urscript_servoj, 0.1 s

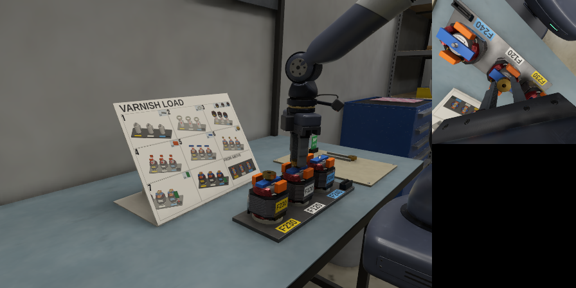R joints -11 16 113 0 51 -46, 365 59 114, -1 0 -100, -84 54 1, 29. Torso joints 528. Base. Camera 8 691 331, 70 -67 -25, -70 -72 0
servoj([-0.1888, 0.2786, 1.9794, 0.0028, 0.8911, -0.8075])
rq_move(188)
set_torso([0.528])
set_base([0.000, 0.000, 0.0000])

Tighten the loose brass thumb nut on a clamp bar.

servoj([-0.1919, 0.2777, 1.9811, -0.0030, 0.8845, -0.3210])
rq_move(209)
set_base([0.000, 0.000, -0.0002])
